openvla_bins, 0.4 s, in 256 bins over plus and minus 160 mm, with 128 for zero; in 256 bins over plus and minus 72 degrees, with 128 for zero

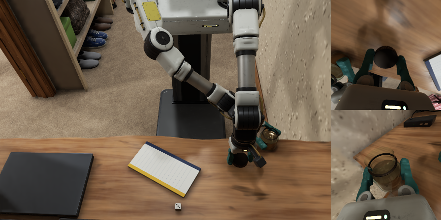R 349 97 941, 67 66 -34, -74 55 -38, 62. L 237 155 893, 10 70 71, -99 14 0, 49. Camera 1590, -9 -64 -76

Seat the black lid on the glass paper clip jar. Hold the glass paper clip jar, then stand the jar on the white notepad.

127 127 127 128 128 128 185 129 102 111 123 92 85 140
